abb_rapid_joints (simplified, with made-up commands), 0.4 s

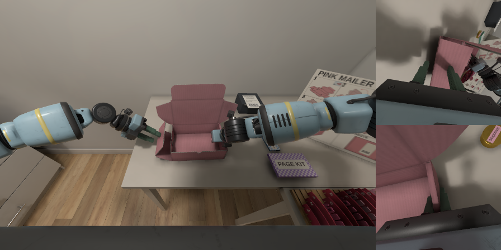R joints 123 32 -124 110 51 -57 93, 545 -153 22, 49 1 -87, 5 -100 2, 9. L joints 105 51 -96 97 121 -45 28, 519 146 71, 4 -71 -70, 1 -70 71, 46. Torso joints 411. Base. Head 0 48. Camera 189 0 516, 67 0 -74, 0 -100 0
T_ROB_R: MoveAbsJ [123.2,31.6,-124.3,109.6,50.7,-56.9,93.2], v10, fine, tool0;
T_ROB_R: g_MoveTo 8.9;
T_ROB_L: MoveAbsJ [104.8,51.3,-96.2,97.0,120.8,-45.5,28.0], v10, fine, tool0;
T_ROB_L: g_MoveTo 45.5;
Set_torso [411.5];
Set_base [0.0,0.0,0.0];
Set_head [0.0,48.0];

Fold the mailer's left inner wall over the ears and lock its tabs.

T_ROB_R: MoveAbsJ [122.2,30.5,-124.9,109.0,49.0,-57.9,94.3], v20, fine, tool0;
T_ROB_R: g_MoveTo 0.0;
T_ROB_L: MoveAbsJ [103.5,50.1,-95.5,97.3,121.0,-43.3,28.5], v40, fine, tool0;
T_ROB_L: g_MoveTo 51.6;
Set_base [0.0,0.1,0.0];
